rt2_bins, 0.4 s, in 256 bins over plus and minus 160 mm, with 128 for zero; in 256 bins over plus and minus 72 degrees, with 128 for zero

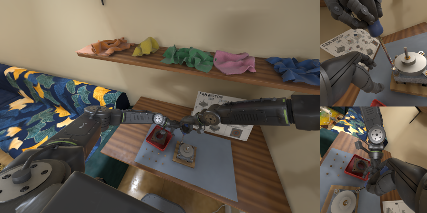R 474 5 243, -13 -1 -99, 43 90 -6, 18, tips 13 23 104, 20 51 106, 5 56 105, -9 36 47, -18 35 43. L 516 37 127, -8 -32 -94, -58 78 -22, 49, tips 13 -8 104, 20 -70 106, 5 -70 105, -8 -34 55, -18 -33 50. Base. Camera 130 27 754, 66 23 -71, 33 -94 0

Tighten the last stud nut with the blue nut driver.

0 128 129 127 127 128 102 246 128 128 128 128 128 128 128 128 128 128 128 128 128 128 128 128 129 128 128 128 128 98 128 128 128 128 128 128 128 128 128 128 128 128 128 128 128 128 128 128
